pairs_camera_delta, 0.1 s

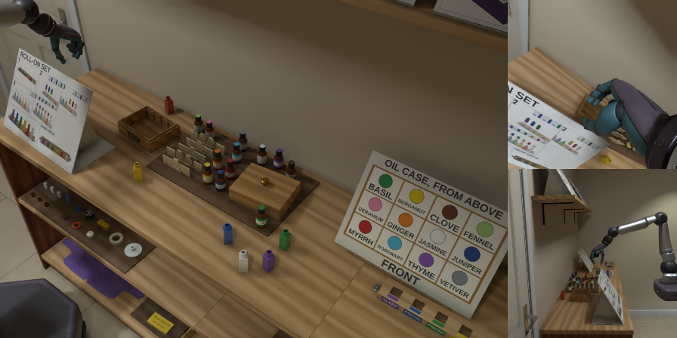R -604 -366 1702, -2 74 67, 60 -53 60, 32, tips 15 23 124, 24 70 125, 7 70 125, -10 40 66, -21 39 60. Base. Camera 1207, 2 -74 -67

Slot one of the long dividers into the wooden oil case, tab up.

position x=+1 y=+0 z=+0 grip=-1 thumb thumb_x=+0 thumb_y=+1 thumb_z=+0 index index_x=+0 index_y=+0 index_z=+0 middle middle_x=+0 middle_y=+0 middle_z=+0 ring ring_x=+0 ring_y=+0 ring_z=+0 little little_x=+1 little_y=+0 little_z=+0 | base forward=+5 left=-63 turn_left=+0.0
